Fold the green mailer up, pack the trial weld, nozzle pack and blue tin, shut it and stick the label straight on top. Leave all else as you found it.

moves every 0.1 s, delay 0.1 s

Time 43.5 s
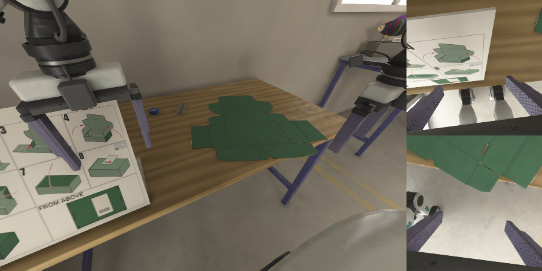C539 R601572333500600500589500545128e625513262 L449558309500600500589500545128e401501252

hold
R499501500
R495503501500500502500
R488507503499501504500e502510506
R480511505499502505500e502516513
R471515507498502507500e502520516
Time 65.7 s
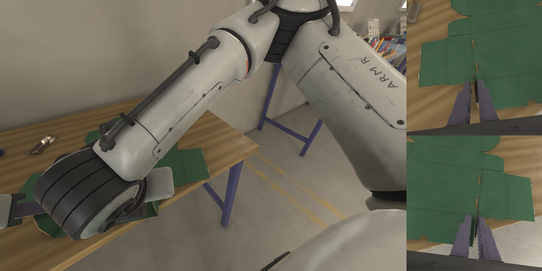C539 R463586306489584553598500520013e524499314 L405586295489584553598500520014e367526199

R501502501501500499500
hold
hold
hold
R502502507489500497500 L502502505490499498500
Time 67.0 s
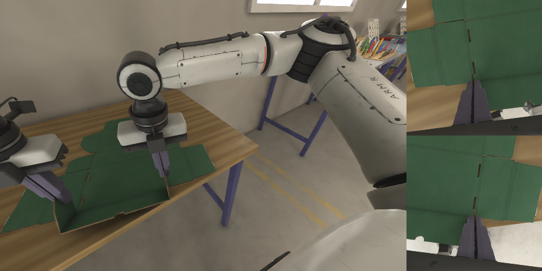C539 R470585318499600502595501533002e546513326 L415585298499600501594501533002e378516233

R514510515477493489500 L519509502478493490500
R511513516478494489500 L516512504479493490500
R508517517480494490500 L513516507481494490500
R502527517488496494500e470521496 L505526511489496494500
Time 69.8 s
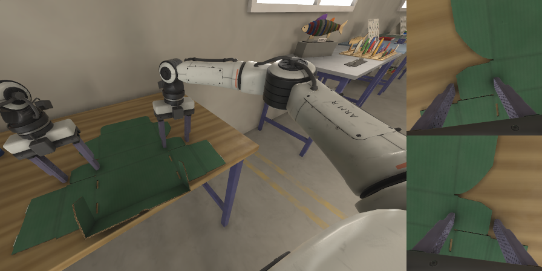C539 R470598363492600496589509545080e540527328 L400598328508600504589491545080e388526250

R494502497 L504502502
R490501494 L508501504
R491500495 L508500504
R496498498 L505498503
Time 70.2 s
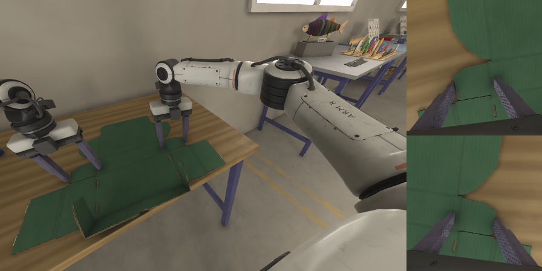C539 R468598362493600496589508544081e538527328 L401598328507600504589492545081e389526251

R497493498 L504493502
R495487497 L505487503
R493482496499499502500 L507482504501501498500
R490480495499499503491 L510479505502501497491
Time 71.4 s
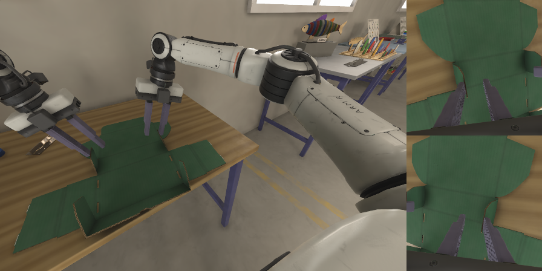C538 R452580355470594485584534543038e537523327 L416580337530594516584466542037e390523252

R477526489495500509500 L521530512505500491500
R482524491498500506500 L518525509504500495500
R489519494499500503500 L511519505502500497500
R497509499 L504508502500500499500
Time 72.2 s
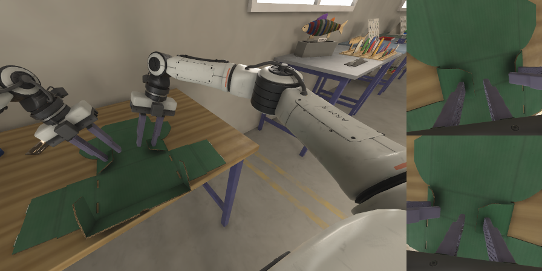C539 R447588352470594482583535542038e534530327 L422588339532594513584465542039e392528255

R526489513504500484500 L474490487489501513495
R527497514505499484481 L473496486489501513484
R521503513504499484500 L478503490489501513500
R512506509503500484494 L485506495490500512494
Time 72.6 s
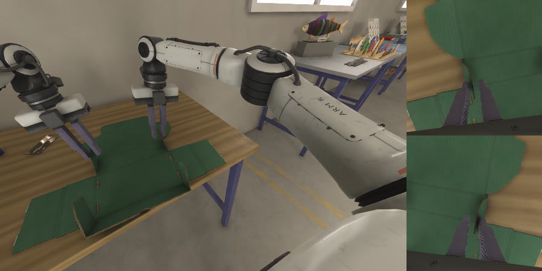C539 R457584357490599487588515544019e526522324 L412584334516599499588486545020e400522259

R506506505501500489500 L493506498493500507500
R502504501 L498504499496500501500
R500502500500500499500
L501501500
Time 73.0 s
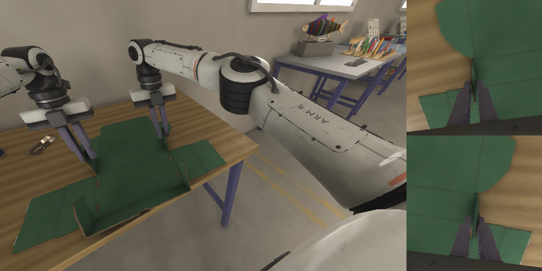C539 R461586359506599488589500545013e515524319 L408586333507599488589499545014e410524266

hold
R500500500500500500486 L500500500500500500487
L500500500
hold
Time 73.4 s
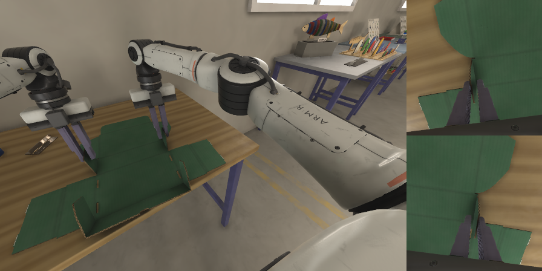C539 R461586359506599488590500544012e514524319 L408586333507599488589500545014e410524266

hold
hold
hold
R500500499504500502500 L500500499504500503500
R501500497508500504500 L501500497508500505500
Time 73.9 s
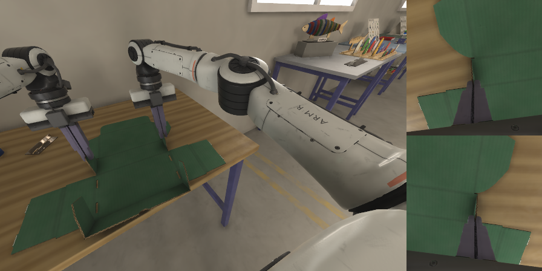C539 R461586359506599489589500545002e514524319 L408586332506599489589500545002e410524266

R503500496509500506500 L501500496510500505500
R503501495509500505500 L502501496509500504500
R503501494511500506500e535486507 L502501494512500506500e474486474
R504501492515500508500 L503501492516500508500
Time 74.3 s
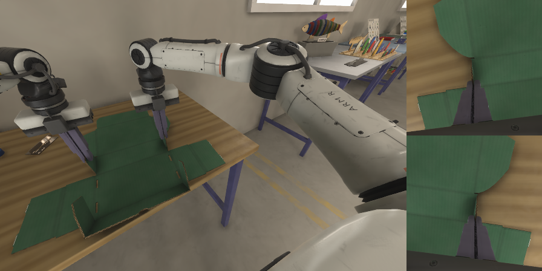C539 R461585357498600505590499545002e530519325 L409585331498600504589500545002e396519256

R505502491518500510500 L504501491519500510500
R506503490519500510500 L504502490519500510500
R506504490519500510500 L505504489519500510500
R507505490518500509500 L505505489519500510500
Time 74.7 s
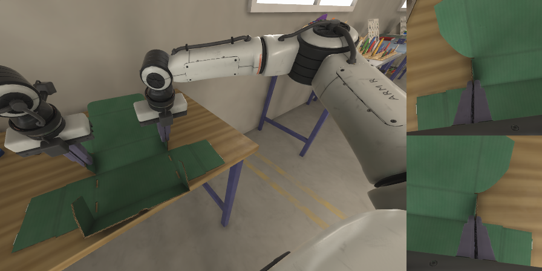C539 R463584353483592535590500544002e547512326 L411584327482592534589500545002e385512242

R507507489518500509500 L505506489518500510500
R507508489518500509500 L505508488518500509500
R507512488516500507500e502506503 L506511487516500508500
R508516486512500505500e495511504 L507516485512500506500
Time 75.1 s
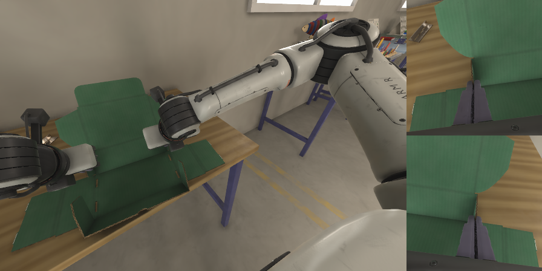C539 R466585348469572562590500545002e555512325 L413585322469572562589500545002e380511234

R507517487506500503500e493510503 L507517487506500503528
R505516492 L505515491
L503513495495500498500
hold
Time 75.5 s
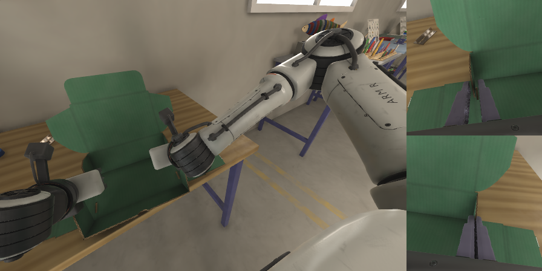C539 R467587345464560571590501544002e553515327 L415589318465562570589500545017e380516236

hold
hold
L499490500496497495533
L497470498490492487500
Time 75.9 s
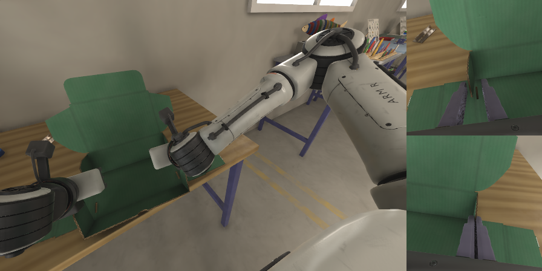C539 R467587345464561571590500545002e553515326 L415589318465565568589500545040e380516236

L499462496488487482531
L502471494490482480500
L502484493492478481514e505488500
L502491493493477483500
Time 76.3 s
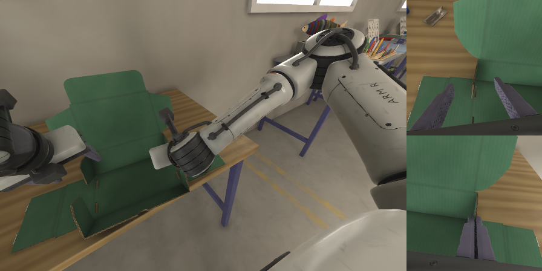C539 R467587345464561571590500545002e553515326 L415575316472582550574486565093e380508231

L503493493494476483514
L503494493495475483500
L503494493495475484514
L503494493494476484500
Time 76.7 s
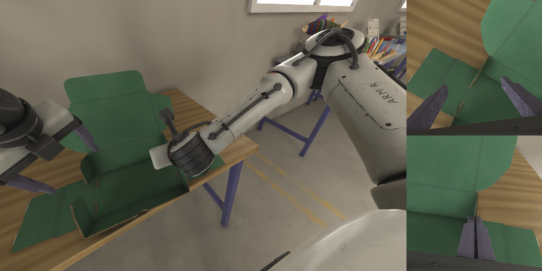C539 R467587345465561571590500545002e553515326 L416572312479592532540478589121e382506233

L504496493493475485504
L504500492492474487500
L505503492491474490500
L505506492490474491500e507499510
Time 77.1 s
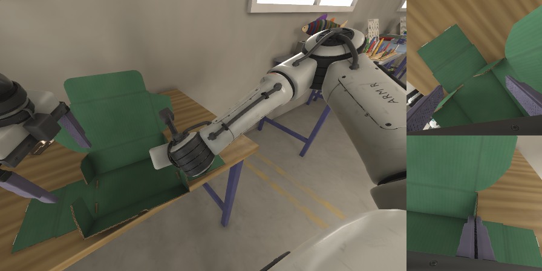C539 R467587345464561571590500545002e553515326 L418571309491598516498484599128e383506235

L505507492489474491500e507500510
L505507492489474491500
L504506494492480494500
L502503498496491497500
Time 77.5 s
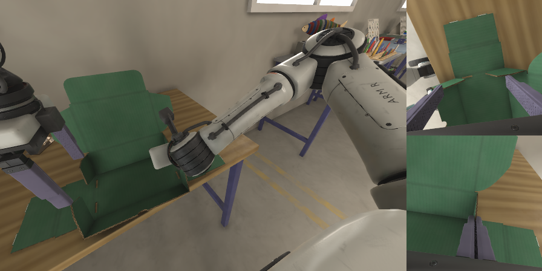C539 R467587345464561571590500545002e553515326 L421573305501600497459503591128e386507239

hold
L500500501
hold
L499503501
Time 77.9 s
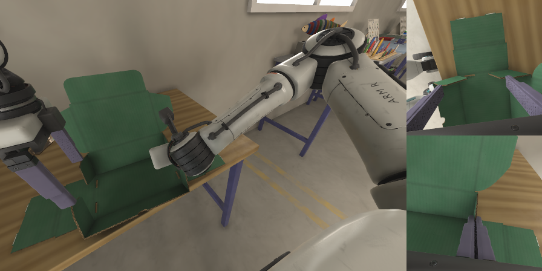C539 R467587345465561571590500545002e554515326 L421573304503600495455505589128e386507240

L499509500
L499513499
L499514500
L499511500
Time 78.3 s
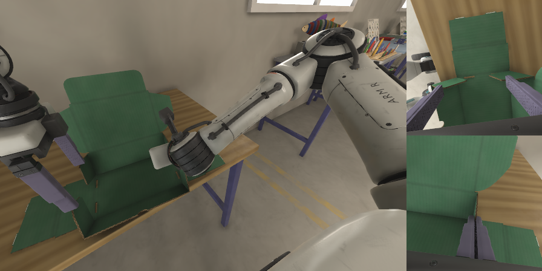C539 R467587345465561571590500545002e554515326 L421576304502600496455505589128e385509240

hold
R502512498496500497540
R502511498496500497540
R502511498496500497540
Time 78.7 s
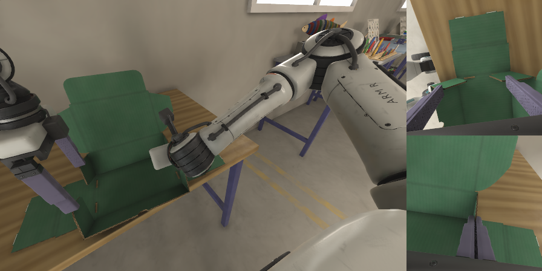C538 R467587345464561571590500545002e553515327 L421577304503600496455505589128e385509240

R502511498495499498540
R499503502498500499529
hold
hold
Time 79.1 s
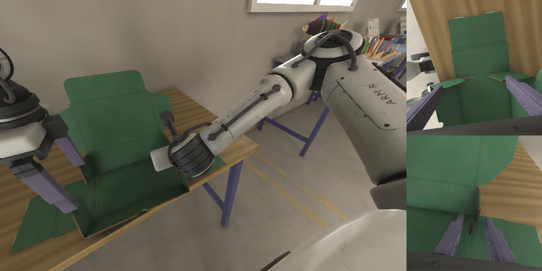C539 R468589344465564569589500545042e553516327 L421577304502600496455505589128e385509240

R500500501
hold
hold
R500501500499500499500 L499508500499500500488
R500501499497500499500 L498508502497500499500
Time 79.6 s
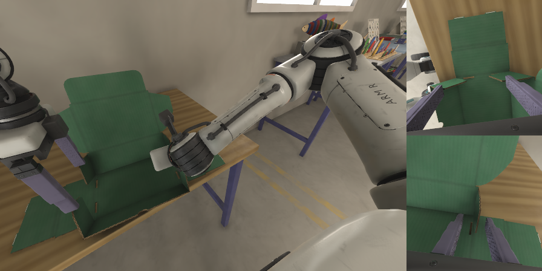C539 R468589344466564569589500545045e553516327 L421577304503600496455505589128e385509240

R501502498495500498500 L498510504496500498464
R501504498493500496500 L498512504495500498500
R501505497491500495500 L498515503495501498460
R502504495490500495500 L498516503497500499466
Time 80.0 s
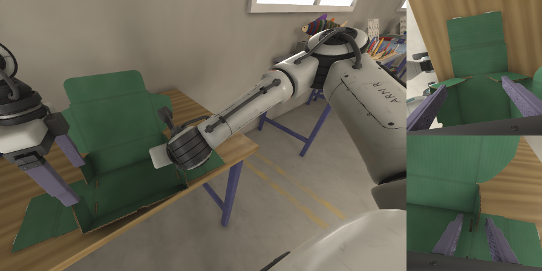C539 R468590343468570564589500545045e554515326 L420577306504600493455508589102e386510242

R503503494490500495500 L499516503499500500463
R502504494490500495500e500494498 L499515502
R502504495491500495500 L499514502502500501482
R502504495491500495500 L499517503506500503500
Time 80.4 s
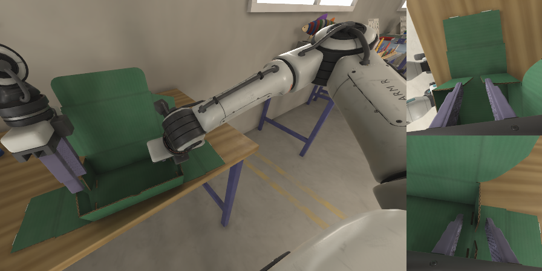C539 R469592341474581553590500545045e555512326 L419580308504600492456509589046e387512244

R501504496493500497479 L499513502506500503492
R500505498
R500506500499500499460
R500505501500500500460
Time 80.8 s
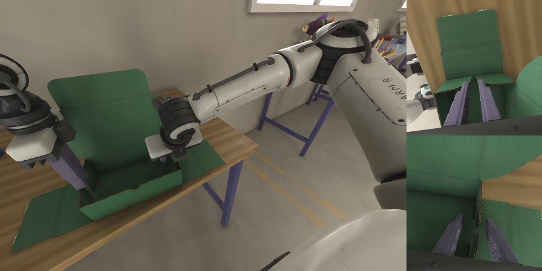C539 R470593339477586545589500545045e555512326 L419582309501600499455501589019e385512242

R500504501500500500471
hold
hold
hold
hold
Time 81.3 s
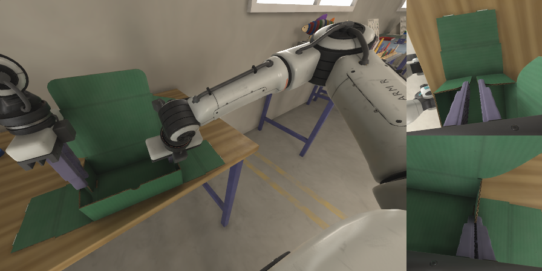C539 R470594339478586545590500544002e555513326 L419582309501600499455501589019e385512242

R499503500 L495500496508508503490
R499504501 L490491493516516506481
L486486490516520506500e479493459
L482484490512523505500
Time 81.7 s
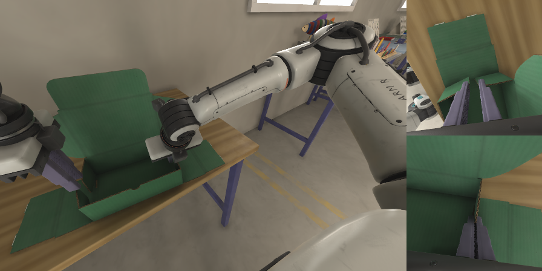C539 R470594339477587545589500545002e555513326 L417581307497599511466488593020e381511235

L476489489507525503500
L472494488503527502500
L471496488502528501500
L471497488501528501500
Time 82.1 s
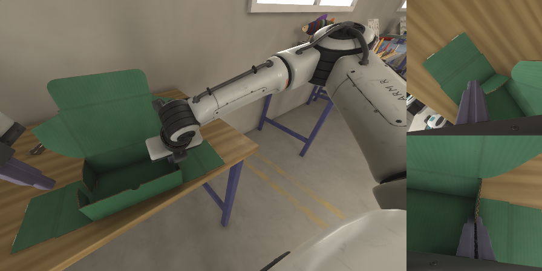C539 R470594339477587545589500545002e555513326 L407576302499597526504474597000e373513218

L472501487501528501500
L474505488502528501500
R500504501499500501500 L474509487502528500500
L474511488502527499500e496512481
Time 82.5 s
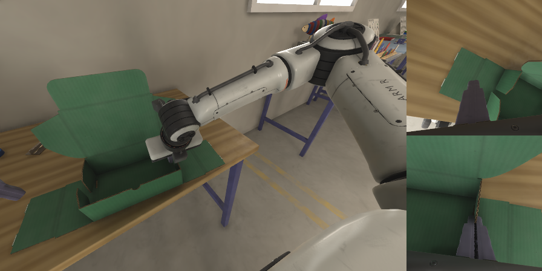C539 R470594339477587545589500545002e555513326 L393576296511596527548471583000e368520207

R500504501499500501500 L475512488502527499500e498508487
R500504501499500502500 L475513488503528499500
R500504501498500503500 L478519489503526498500
R500504501498500503500 L483527491504521496500
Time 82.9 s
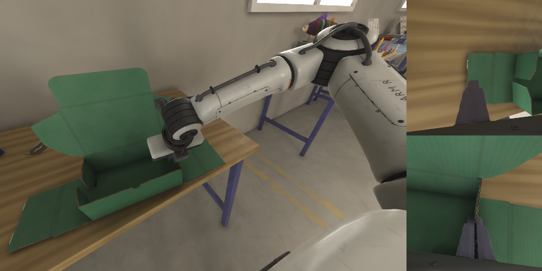C539 R470594339476586544590503544002e556513326 L382581291525594523576466555000e367524200

R500504501498500503500 L493535496504513495500
R500504501498500504500 L501538501503504495500
L509525506502500497500
L514507508501500499500
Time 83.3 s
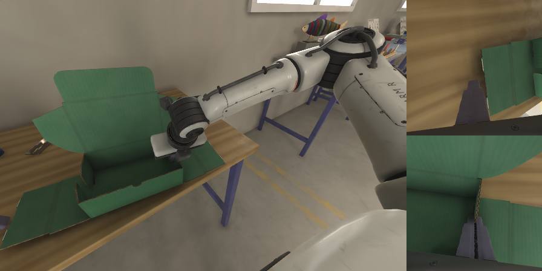C539 R470594339471586542589508544002e560515326 L380596289535591523581458541000e366531199

R499504500501500498500 L514490507
R499504500502500495500 L511479506
R498504500502500496500e487495500 L514472508
R499504500501499498500 L518469510500500500510
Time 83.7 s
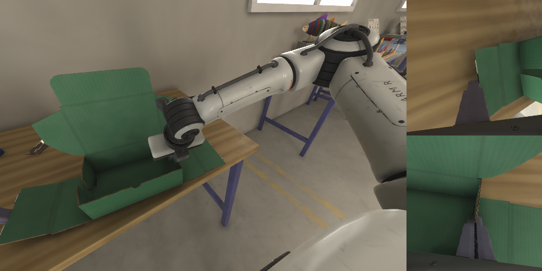C539 R470594339475586544590503544002e557514326 L385592292535591524581458541000e366531201

R499504500500499499500 L520469511500500501507
R499505500500500499500 L520472511499500501510e503485513
L522475512498500502500
L522478512498500503500
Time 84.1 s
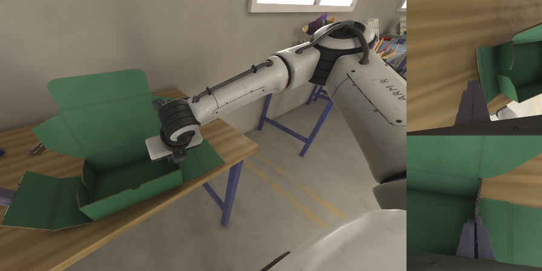C539 R470594339478587545590500544002e555513326 L393579296534591523582459541000e367525205

L514487507499500502500
hold
hold
hold
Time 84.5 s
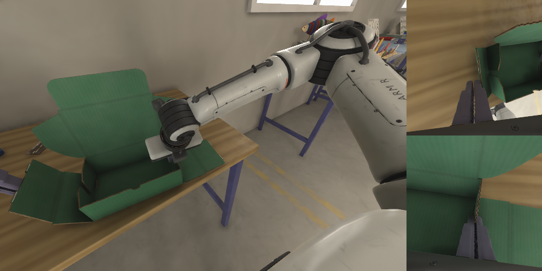C539 R470594339478587545590500544002e555513326 L398573298531593522583463542004e369521210

L501500501
hold
L500501501
hold
hold
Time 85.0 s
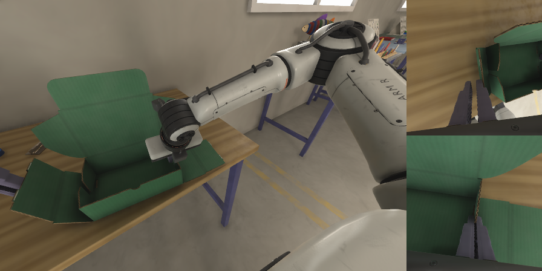C539 R470594339478587545590500544002e555513326 L399573298531592522583462541010e368521210

hold
L510494506497500506519
L521488512494500511540
L527488514493500513540
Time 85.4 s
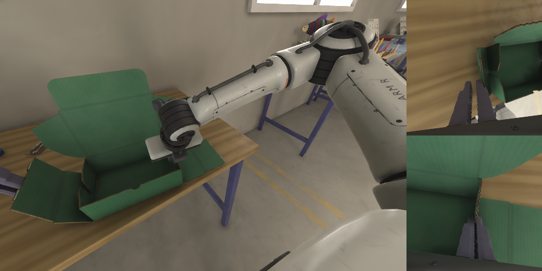C539 R470594339478587545590500544002e555513326 L400572299528594520584466542010e370520213

L526492514494500512540
L526498514494500511540e521479535
L527504515495500511540
L525511514500500513526
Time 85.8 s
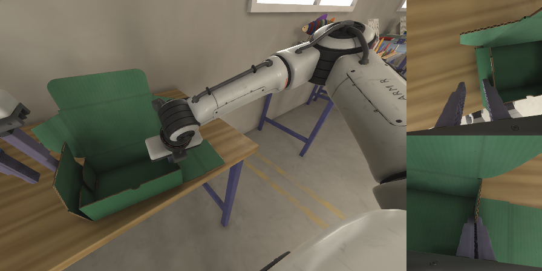C539 R470594339478587545590500544002e554513326 L412568305510599511589486544046e377510228

L521518512505500515500
L514522510509500515500
L507525509512500514500
L500523509514501511500
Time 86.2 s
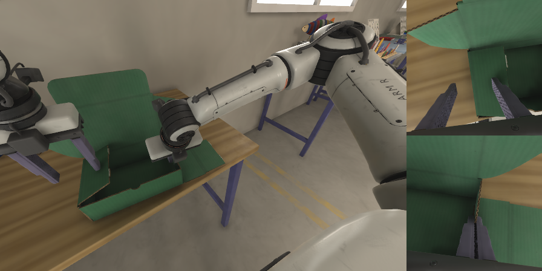C539 R470594339478587545590500544002e554513326 L421575310488598516589504545072e385506238

L496520510515502509490
L492517510515501507500
L490515511516501505481
L488514511516501505500e493508494
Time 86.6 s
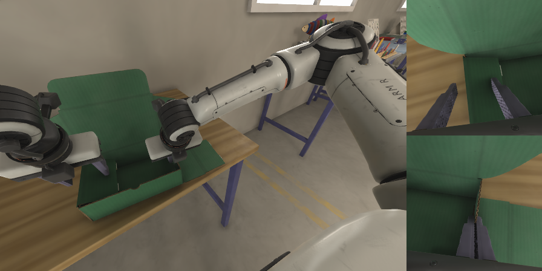C539 R470594339478587545590500544002e554513326 L420583314475590536589507545071e384507238

L488513511516500506486
L488513512516500505500
L487512512517500505480
L489511509516500507500
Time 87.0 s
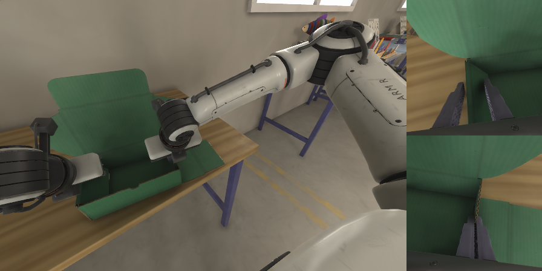C539 R470594339478587545590500544002e554513326 L416589319469574560589502545040e381512236

L490511505514499507483
L492510504508498505500
L494510503
hold
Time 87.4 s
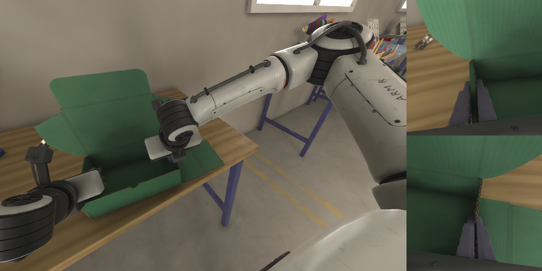C538 R470594340479586545590500543002e554513326 L414589322466557574590498543011e379519237

hold
L498509501
L499509500
L499513500
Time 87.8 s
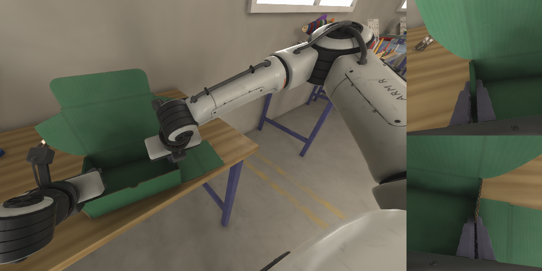C538 R470594340478586545590500543002e554513326 L414589322465557575591500542009e379519237

L499517499
L499521499
L499525499499497500507
L499526499
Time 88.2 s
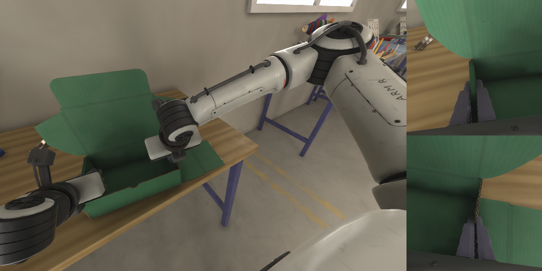C538 R470594340478586545590500543002e554513326 L414590322465556575591500542009e379520237

L499525500
L499522500
hold
hold
